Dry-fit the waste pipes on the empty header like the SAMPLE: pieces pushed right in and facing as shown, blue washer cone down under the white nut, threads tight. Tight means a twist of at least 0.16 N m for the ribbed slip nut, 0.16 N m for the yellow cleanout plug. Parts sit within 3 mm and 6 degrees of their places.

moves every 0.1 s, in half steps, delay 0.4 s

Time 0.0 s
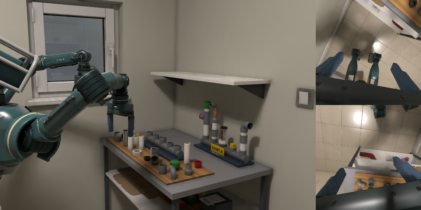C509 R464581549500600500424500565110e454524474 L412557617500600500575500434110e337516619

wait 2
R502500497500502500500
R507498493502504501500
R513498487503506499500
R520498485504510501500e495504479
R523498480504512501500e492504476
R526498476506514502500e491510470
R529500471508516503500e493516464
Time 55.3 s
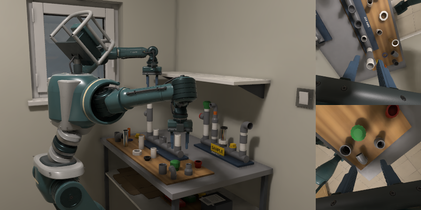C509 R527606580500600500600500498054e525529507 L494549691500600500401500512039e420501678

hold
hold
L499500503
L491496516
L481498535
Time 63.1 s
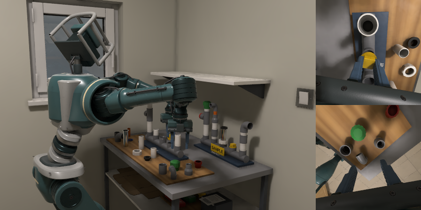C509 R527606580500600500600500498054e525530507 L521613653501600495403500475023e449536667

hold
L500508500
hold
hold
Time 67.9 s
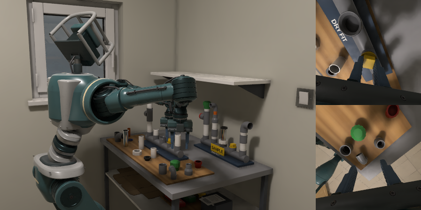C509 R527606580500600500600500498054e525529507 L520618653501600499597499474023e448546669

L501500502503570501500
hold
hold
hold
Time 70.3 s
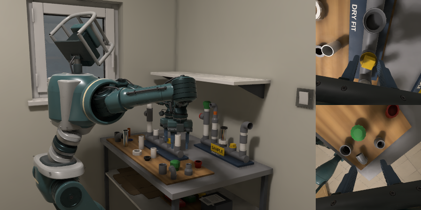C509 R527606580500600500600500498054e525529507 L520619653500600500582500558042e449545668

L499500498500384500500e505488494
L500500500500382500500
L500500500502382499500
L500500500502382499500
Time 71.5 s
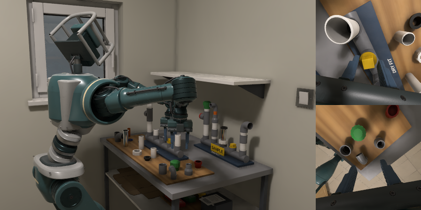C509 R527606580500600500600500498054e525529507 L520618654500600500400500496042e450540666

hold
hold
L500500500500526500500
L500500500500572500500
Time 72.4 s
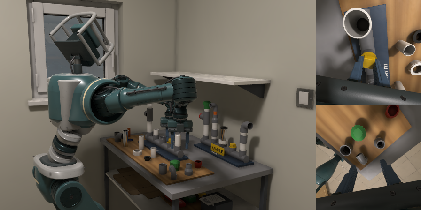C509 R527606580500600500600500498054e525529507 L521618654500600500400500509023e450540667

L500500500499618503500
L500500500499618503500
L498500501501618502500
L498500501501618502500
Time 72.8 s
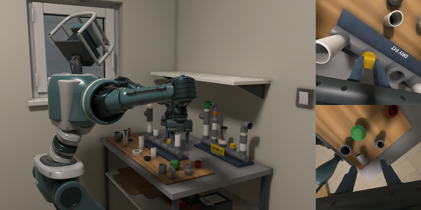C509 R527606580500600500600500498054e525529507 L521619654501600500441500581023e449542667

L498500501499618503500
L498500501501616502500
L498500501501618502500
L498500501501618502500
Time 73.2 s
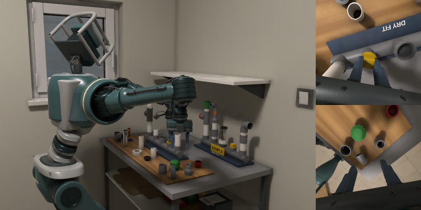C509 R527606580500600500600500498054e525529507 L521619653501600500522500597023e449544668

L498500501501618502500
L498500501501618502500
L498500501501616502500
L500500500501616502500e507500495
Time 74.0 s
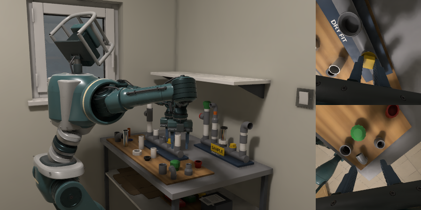C509 R527606580500600500600500498054e525530507 L520619653501600499593499464023e448547669

L500500500501546502500
hold
L500500500501502502500
hold
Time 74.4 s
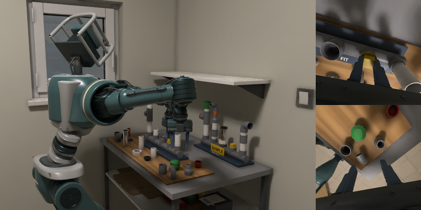C509 R527606580500600500600500498054e525530507 L520619653501600499535499407023e448548669

hold
L500500500503500501519
hold
hold
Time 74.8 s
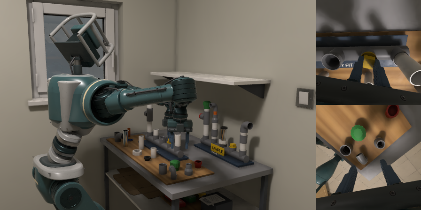C509 R527606580500600500600500498054e525530507 L520619654500600499525499403023e448548669

L500500500500500500500
hold
hold
L500500500500474500500
L500500500500428500500
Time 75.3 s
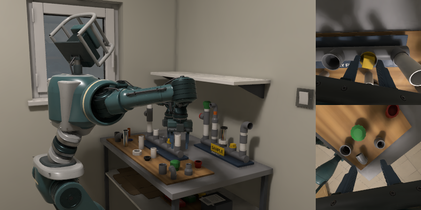C509 R527606580500600500600500498054e525530507 L520619653500600500524500403042e448548669

L500500500500396500500
L500500500500386500500
L500500500500384500500
L500500500502382499500e499488498
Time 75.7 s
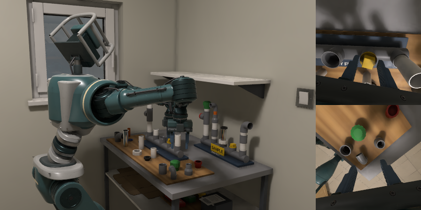C509 R527606580500600500600500498054e525530507 L520619653500600500546500411042e448547669

L500500500501382497500
L500500500501382497500
L498502501500382500500
L500500500500384500500
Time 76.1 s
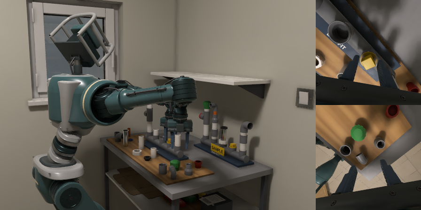C509 R527606580500600500600500498054e525530507 L520619653500600500594500466042e449547668

L500500500500384500500
L500500500502382499500
Re500500500 L500500500502382499500e502488496
L502498499501382497500
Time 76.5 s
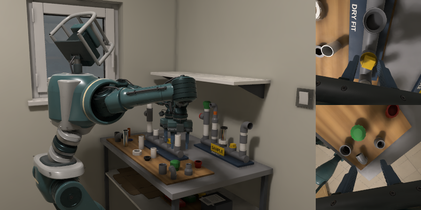C509 R527606580500600500600500498054e525529507 L520619654500600500582500558042e449545668

L500498500499384498500
L500500500500384500500
L500500500500382500500
L502500499502382499500
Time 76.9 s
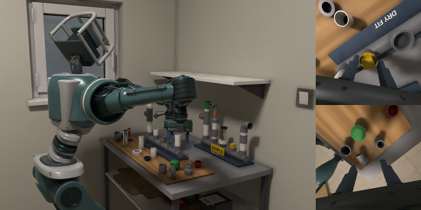C509 R527606580500600500600500498054e525529507 L520619653500600500510500600042e449543668

L500500500502382499500
L500500500500384500500
L500500500500384500500e503488493
L500500500500382500500
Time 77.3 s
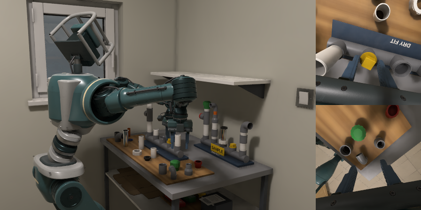C509 R527606580500600500600500498054e525529507 L521619654500600500431500572042e449542667

L500500500502408499460
L498500501500454500460
L500500500500488500460
hold
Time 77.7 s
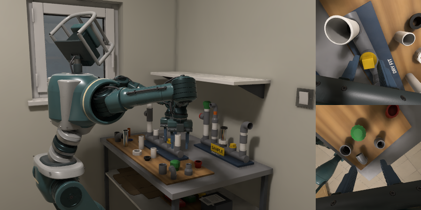C509 R527606580500600500600500498054e525529508 L521619653500600500400500496042e450540666

hold
hold
L500500500500526500500
L500500500500572500500
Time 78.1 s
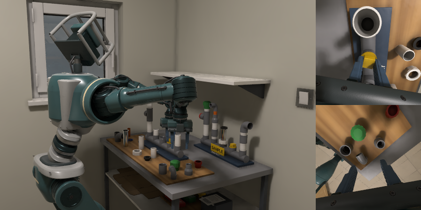C509 R527606580500600500600500498054e525529508 L520619654500600500403500475023e450539666

L500500500500604500500
L500500500498614501500
L500500500498616501500
L499500498500618500500
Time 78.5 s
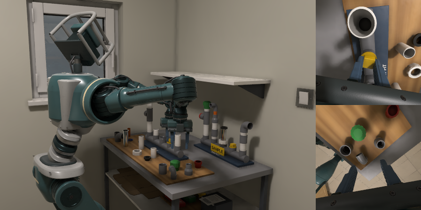C509 R527606580500600500600500498054e525529508 L520619654500600500400500499023e450540666

L499500498501618502500
L499500498499618503500
L500500500499618503500
L498500501499618503500
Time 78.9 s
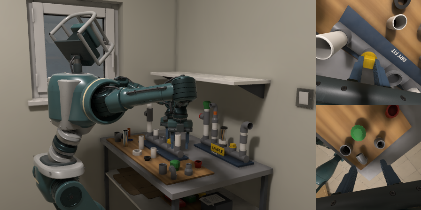C509 R527606580500600500600500498054e525529508 L521619654501600500425500566023e449542667

L498500501499618503500
Re500502500 L498500501501618502500e502500499
L498500501501616502500
L498500501501616502500
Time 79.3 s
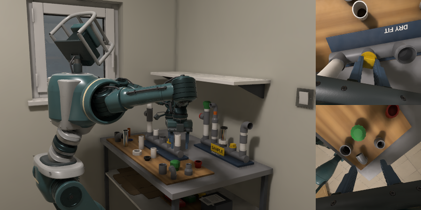C509 R527606580500600500600500498054e525529508 L521619654501600500512500599023e449544668

L498500501501618502500
L498500501501618502500
L498500501501618502500
L498500501501618502500
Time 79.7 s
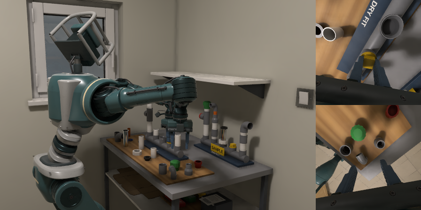C509 R527606580500600500600500498054e525529507 L521619653501600500583500556023e449545668

L500500500501616502500
L500500500501616502500
L500500500501618502500
L500500500501618502500
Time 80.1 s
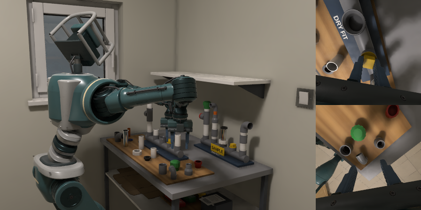C509 R527606580500600500600500498054e525529507 L520619653501600499597499474023e448547669

L500500500501592502500
L500500500503546501500
L500500500503514501500
hold
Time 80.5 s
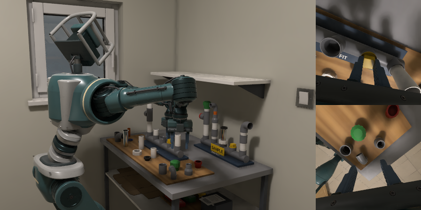C509 R527606580500600500600500498054e525529507 L520619653501600499553499415023e448548669

hold
L500500500501500502519
hold
hold
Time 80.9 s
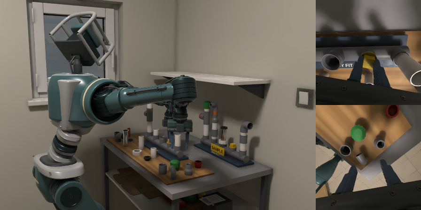C509 R527606580500600500600500498054e525529507 L520619654500600499524499403023e448548669

hold
hold
hold
L500500500500474500500
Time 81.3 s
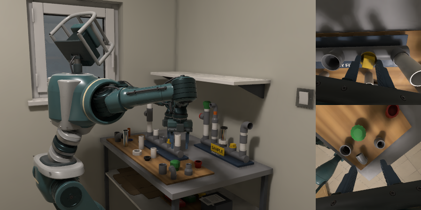C509 R527606580500600500600500498054e525529507 L520619653500600500524500403042e448548669

L500500500502428499500
L500500500502394499500e503492498
L500500500499384498500
L501500502499384498500
L501500502502382499500
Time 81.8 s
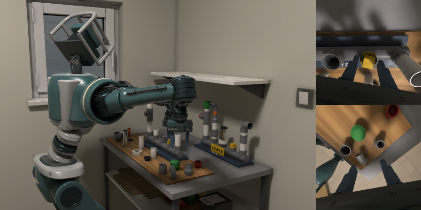C509 R527606580500600500600500498054e525529507 L520619653500600500537500407042e448548669

L500500500502382499500
L500498500502382499500
L500500500499382498500e502488499
L500500500499384498500
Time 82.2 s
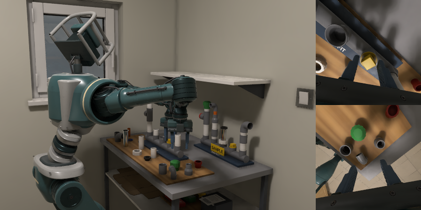C509 R527606580500600500600500498054e525529507 L520619654500600500594500466042e449547668

L500500500500384500500
L500500500500382500500
L500500500502382499500
L500500500502382499500
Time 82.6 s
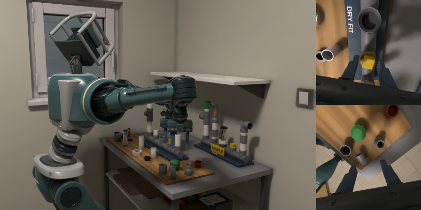C509 R527606580500600500600500498054e525529508 L520619654500600500587500549042e449545668

L500500500500382500500
L500500500500384500500
L500500500502384499500
L500500500502382499500e505488494
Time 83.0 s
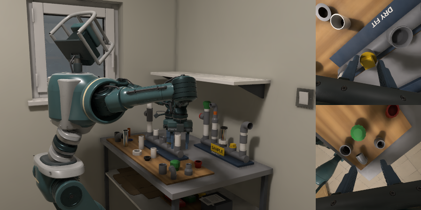C509 R527606580500600500600500498054e525529508 L520619654500600500531500595042e449544668

L500500500500382500500
L500498500500382500500
L500498500502382499500
L500500500502384499500
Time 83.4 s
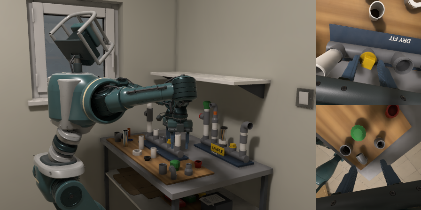C509 R527606580500600500600500498054e525529508 L520619654500600500449500586042e449543667

L500500500500410500460
L500500500500454500460
L500500500500486500460
hold
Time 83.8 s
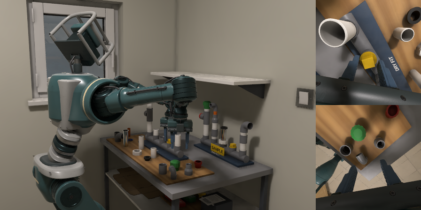C509 R527606580500600500600500498054e525529507 L520619654500600500400500506042e450540666

hold
hold
hold
hold
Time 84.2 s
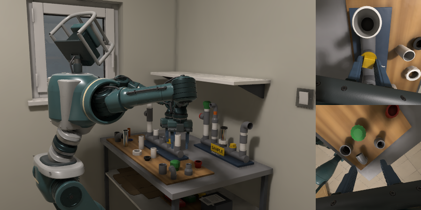C509 R527606580500600500600500498054e525529507 L520619654500600500403500475023e450540666

L500500500500548500500
L500500500500594500500
L500500500500614500500
L500500500498614501500
L500500500498614501500
L500500500498614501500
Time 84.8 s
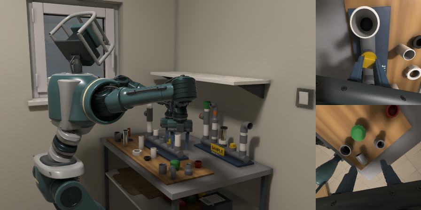C509 R527606580500600500600500498054e525529507 L520619654500600500400500498023e450541666

L500500500499616503500
Re499500498 L500500500499616503500e500502500
L500500500501614502500
L500500500501614502500
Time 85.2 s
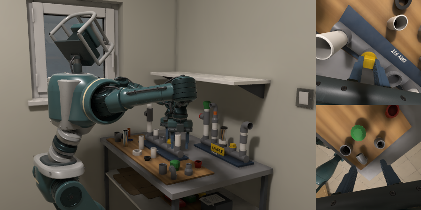C509 R527606580500600500600500498054e525529507 L521619654500600500431500572023e449543667

L498500501499614503500
L498500501499616503500
L498500501501616502500
L498500501501614502500
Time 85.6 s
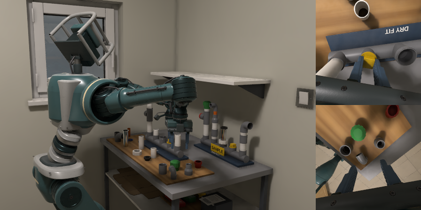C509 R527606580500600500600500498054e525529507 L521619654501600500507500600023e449544668

L498500501501614502500
L498500501501614502500
L500500500501616502500
L500500500501614502500
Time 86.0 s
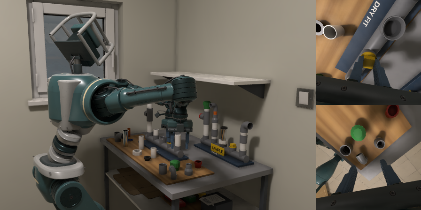C509 R527606580500600500600500498054e525529507 L521619653501600500573500569023e449545668

L500500500501614502500
L500500500501612502500
L500500500501602502500
L500500500501588502500
